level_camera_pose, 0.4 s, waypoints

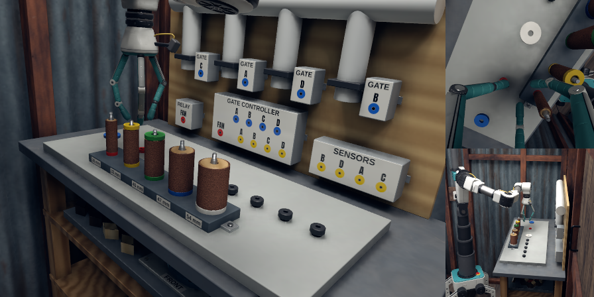R -182 216 820, 0 100 -1, -69 -1 -73, 45, tips 0 -29 199, 25 14 199, -25 14 199. Base. Camera 1196, 2 32 95, 100 -7 0
R454554455500600499431499427045t500500500i500500500m500500500 B500500500

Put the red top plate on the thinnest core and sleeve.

R454570467500600500431500427044i501500500
